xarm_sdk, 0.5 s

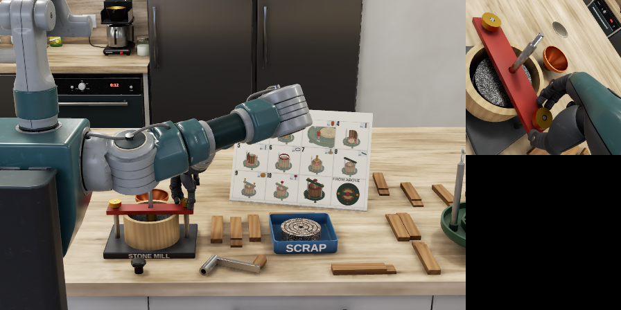R 539 -215 127, -2 -2 -100, 82 57 -3, 39, tips 15 20 124, 24 74 126, 7 73 125, -10 40 66, -21 39 59. Base. Camera -1107 -382 879, 94 2 -35, 2 -100 0
arm.set_servo_cartesian([539.4, -215.1, 126.7, -178.3, 0.3, 124.9])
arm.set_gripper_position(345)
arm.move_thumb(15.4, 19.8, 124.2)
arm.move_index(23.9, 74.1, 125.7)
arm.move_middle(6.5, 73.5, 124.9)
arm.move_ring(-9.8, 40.2, 65.8)
arm.move_little(-21.5, 39.4, 59.1)
base.move(0.0, 0.0, 0.0)

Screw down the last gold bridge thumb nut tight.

arm.set_servo_cartesian([539.7, -214.5, 128.1, -179.0, -0.1, 160.5])
arm.move_thumb(15.8, 20.5, 124.2)
arm.move_index(24.0, 73.3, 124.9)
arm.move_middle(6.5, 73.5, 124.8)
arm.move_little(-21.1, 39.4, 59.0)
